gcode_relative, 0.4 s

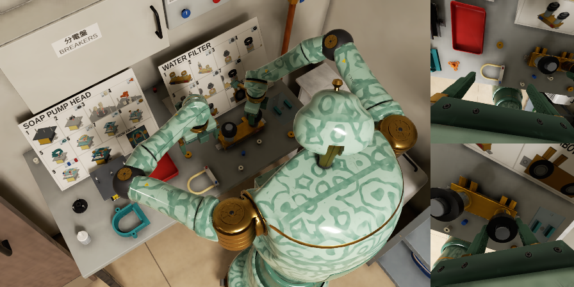R 477 -97 93, -1 -1 -100, 66 -75 0, 56. L 424 153 189, 0 0 -100, 0 -100 0, 110. Base. Camera -229 424 1502, 42 -21 -88, -49 -87 -2

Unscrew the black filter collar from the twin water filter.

T1 G91 G1 X0.0 Y0.0 Z0.0 A0.1 B-0.2 C-1.7 S72.5
